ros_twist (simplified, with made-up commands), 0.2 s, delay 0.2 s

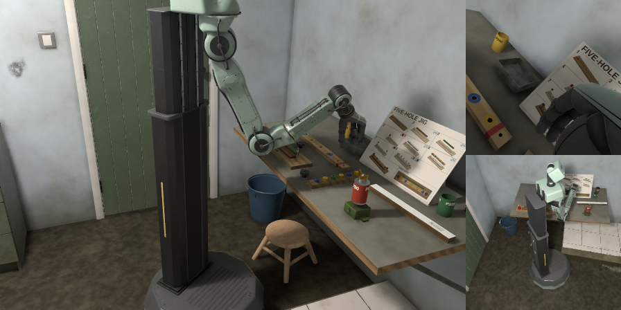R 467 388 173, 0 4 -100, 30 95 3, 47, tips 19 23 149, 30 90 150, 8 89 150, -13 48 80. Base. Camera 936 -1196 854, -50 75 -43, 83 56 2

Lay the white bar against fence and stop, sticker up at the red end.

twist: {linear: {x: 0.216, y: -0.090, z: -0.020}, angular: {x: 0.01, y: 0.00, z: -0.18}}
gripper: {position: 0.047}
thumb: {thumb_x: 0.000, thumb_y: 0.000, thumb_z: 0.000}
index: {index_x: 0.000, index_y: 0.000, index_z: 0.000}
middle: {middle_x: 0.000, middle_y: 0.000, middle_z: 0.000}
ring: {ring_x: 0.000, ring_y: 0.000, ring_z: 0.000}
cmd_vel: {linear: {x: 0.000, y: 0.000}, angular: {z: 0.00}}
